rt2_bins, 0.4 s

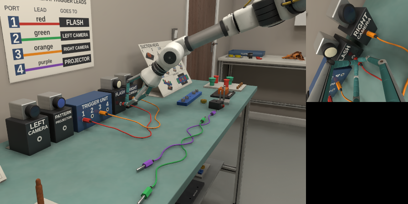R 835 -157 50, 66 21 -72, -68 -23 -69, 1, tips 0 -1 193, 10 3 198, -10 2 198. Base. Camera -27 539 371, 68 -67 -28, -70 -71 0

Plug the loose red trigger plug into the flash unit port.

0 126 127 122 138 100 124 220 128 110 135 151 142 138 105 142 138 128 128 128
